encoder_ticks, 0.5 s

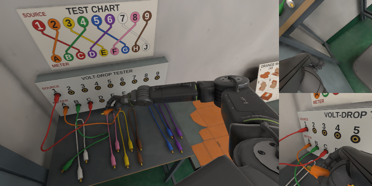R joints 62 50 -89 105 50 -21 78, 515 -67 1054, -9 69 -72, 99 13 0, 13, tips 13 27 104, 19 54 105, 4 53 104, -9 36 47, -18 35 43. L joints -52 5 0 115 0 -46 0, 124 222 793, -34 6 -94, -94 4 34, 81, tips 13 10 103, 18 -89 104, 3 -90 105, -11 -90 102, -24 -88 86. Torso joints 903. Base. Head -26 47. Camera 123 -35 1573, 61 -30 -73, -43 -90 0
2751,2622,1033,3238,2618,1814,2934,13,13,27,104,19,54,105,4,53,104,-9,36,47,-18,35,43,1457,2103,2047,3351,2050,1529,2052,81,13,10,103,18,-89,104,3,-90,105,-11,-90,102,-24,-88,86,903,0,0,2048,1755,2583

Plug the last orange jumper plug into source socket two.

2725,2583,1184,3190,2730,1797,3249,0,16,51,94,18,41,101,4,41,98,-9,36,46,-18,35,43,1459,2102,2047,3348,2049,1531,2052,81,13,10,103,18,-89,104,3,-90,105,-11,-90,102,-24,-88,86,905,0,0,2048,1756,2582
